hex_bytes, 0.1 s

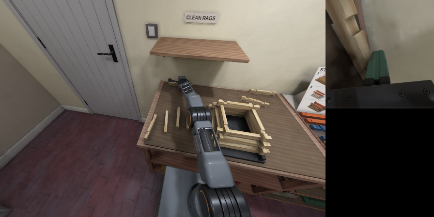R 157 546 821, 3 42 91, 1 -91 42, 0. Base. Camera 1398, 0 74 67, 100 0 0

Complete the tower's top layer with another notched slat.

8017EA7CC83A7FD7F7FFF800800800
